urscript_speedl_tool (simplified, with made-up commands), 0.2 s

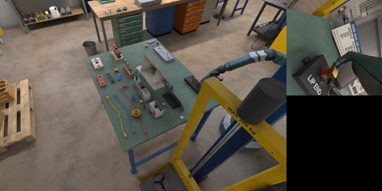R 567 1134 1091, -21 89 40, -87 1 -49, 30, tips 15 24 125, 22 69 125, 4 69 125. Base. Camera 1226, 0 77 63, 100 0 0

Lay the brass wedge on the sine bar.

speedl(in_tool([0.000, 0.000, 0.000, 0.00, 0.00, 0.00]), a=5)
rq_move(146)
set_thumb([0.000, 0.011, 0.005])
set_index([-0.001, -0.009, 0.000])
set_middle([0.000, -0.008, 0.005])
set_base([0.000, 0.000, 0.00])
